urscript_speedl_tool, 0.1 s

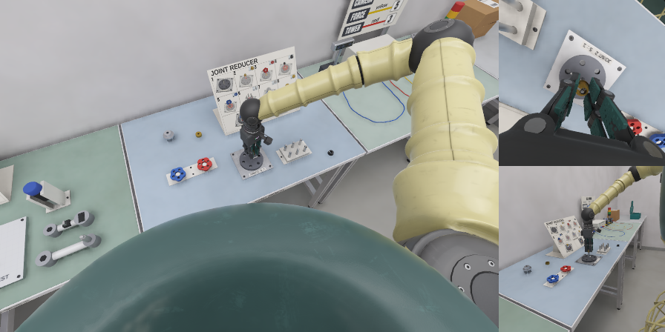R 10 772 531, 0 100 1, -79 1 -62, 19. Base. Head -12 60. Camera 858, 0 86 51, 100 0 0

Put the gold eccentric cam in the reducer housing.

speedl(in_tool([-0.003, -0.003, 0.022, 0.00, 0.00, 0.00]), a=5)
rq_move(233)
set_base([0.000, 0.000, 0.00])
set_head([0.00, 0.00])
